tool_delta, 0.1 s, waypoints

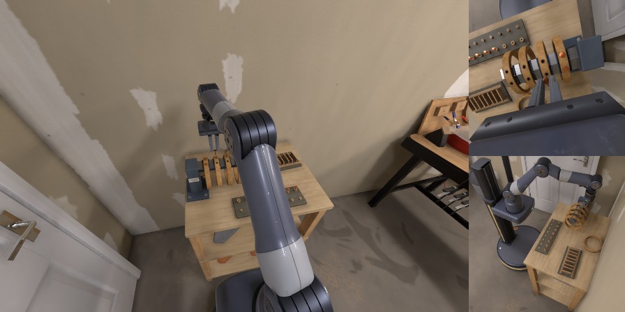R -84 486 571, 4 98 -20, -98 0 -20, 12. Base. Head -10 43. Camera 711, 0 68 73, 100 0 0

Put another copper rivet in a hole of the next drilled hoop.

R499499514500500500488 B500500500 E498500
